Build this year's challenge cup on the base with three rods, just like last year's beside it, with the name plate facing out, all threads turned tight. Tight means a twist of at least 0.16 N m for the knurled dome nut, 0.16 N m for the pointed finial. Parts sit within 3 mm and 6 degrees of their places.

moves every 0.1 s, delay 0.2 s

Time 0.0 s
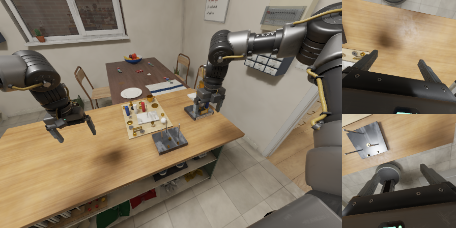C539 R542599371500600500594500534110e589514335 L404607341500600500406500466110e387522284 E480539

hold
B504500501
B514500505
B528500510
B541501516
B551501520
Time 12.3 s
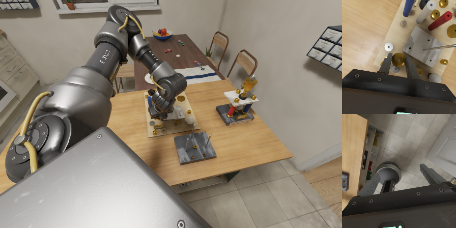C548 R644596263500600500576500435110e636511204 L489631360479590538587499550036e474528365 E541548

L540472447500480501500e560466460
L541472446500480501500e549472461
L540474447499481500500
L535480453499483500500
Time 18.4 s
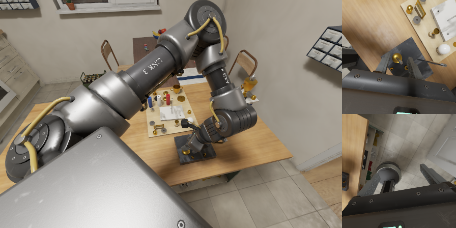C548 R644596263500600500576500435110e636511204 L517627326465590525557499582046e515523342 E541548

L490486546500520501500
L488499559500526500500
L486506566500529500500
L485508568500530500500e452504530
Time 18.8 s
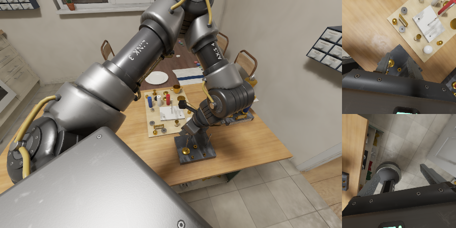C548 R644596263500600500576500435110e636511204 L514621341471590532574500567046e504515348 E541548

L485508568501530500500e446506530
L485508568501530499500e434515533
L485508568501530499500e423524534
L485509569501531499500e412537532
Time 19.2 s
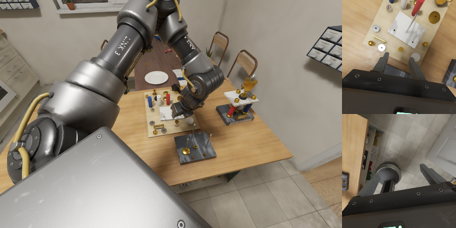C548 R644596263500600500576500435110e636511204 L507625369487590541596500529054e483518359 E541548

L485509569501531499500e410541523
L484509569501531500500e412549515
L484508569501530500500e420545505
L484508569501530499500
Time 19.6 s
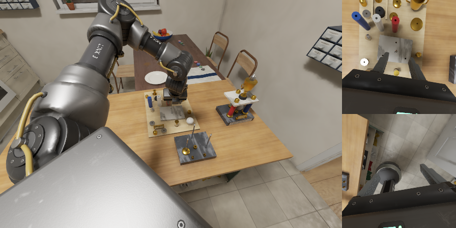C548 R644596263500600500576500435110e636511204 L503628392503590543600500494054e450533369 E541548

L485508570501530499500
L486507569501530499500
L486507568501530499500e488519499
L486509567501530499500e506518503
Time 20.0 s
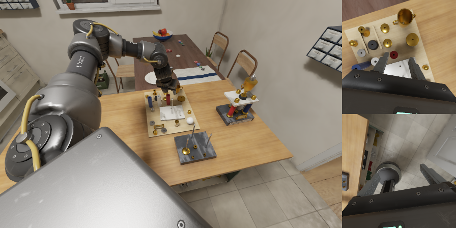C548 R644596263500600500576500435110e636511204 L496631421520591537587500452054e433543368 E541548

L488515557501525499500
L491522544501520499500
L495531526501512499500
L498535513
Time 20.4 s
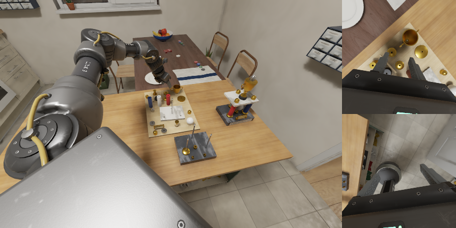C548 R644596263500600500576500435110e637511204 L492637440531590530570500429054e439550370 E541548

L500531504
L500521501501500500500
L500510500
hold
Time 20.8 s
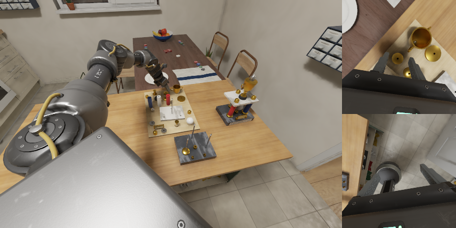C548 R644596263500600500576500435110e636511204 L491648443533590529566500425054e444559370 E541548

hold
L501501500
L500508500
L500515499
L500518499
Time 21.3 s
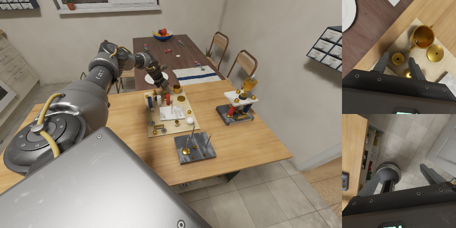C548 R644596263500600500576500435110e636511204 L491649443533590529566500425054e444560371 E541548

L500515500
L500509500
L499504500
hold
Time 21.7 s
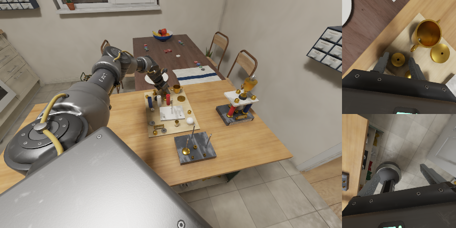C548 R644596263500600500576500435110e636511204 L491656443533590529566500425054e446564370 E541548

L500500500500500500493
hold
hold
L500500500500500500493
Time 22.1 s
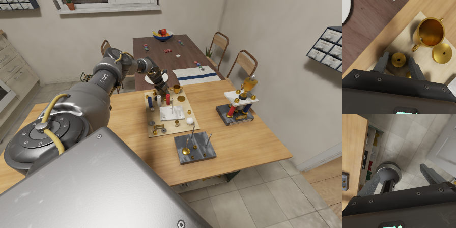C548 R644596263500600500576500435110e636511204 L491656443533590529566500425047e446564370 E541548

hold
L500500499500500500493
hold
L500500500500500500493
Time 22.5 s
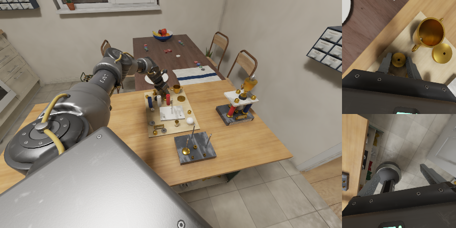C548 R644596263500600500576500435110e636511204 L491656443533590529566500425035e446564370 E541548

hold
L500500500500500500493
L500500500500500500504
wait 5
L500492500
L500481500
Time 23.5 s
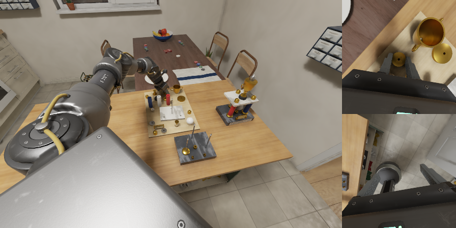C548 R644596263500600500576500435110e636511204 L491656443533590529566500425034e446564370 E541548

L500464500
L500450499
L500440499
L500438498
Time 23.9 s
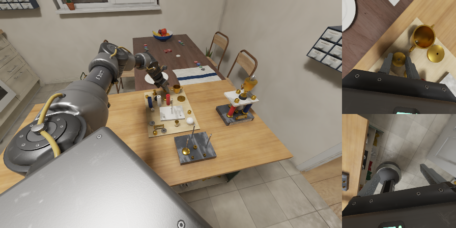C548 R644596263500600500576500435110e636511204 L491644443533590529566500425034e442556370 E541548

L503444492499502500500
L507453482499505500500
L513469465499508500500
L519482449500512500500e474483492
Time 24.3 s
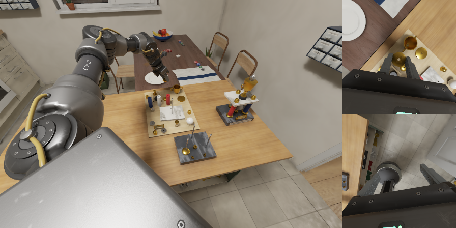C548 R644596263500600500576500435110e636511204 L493621439534590528563500423034e436544369 E541548

L523494436500514500500
L525498431500516500500
L526499429499516500500
L527499429499516500500
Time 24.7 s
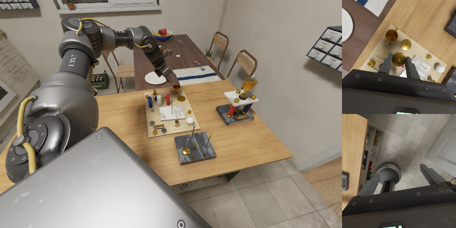C548 R644596263500600500576500435110e636511204 L502618415538590522548501412034e427539366 E541548

L527500428499516500500e496495498
L526500429499516500500e503495500
L526500428499516500500e509495502
L527499429499516500500e514496504
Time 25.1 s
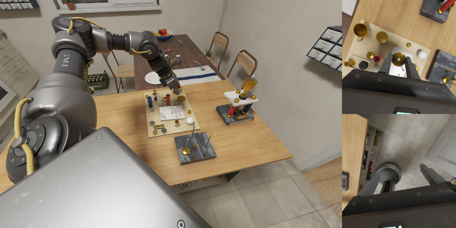C548 R644596263500600500576500435110e636511204 L510618391541590515532501405034e425538365 E541548

L527500429499517500500e521493505
L526500429499516500500e528491505
L525500431499515500500
L524499435499514500500
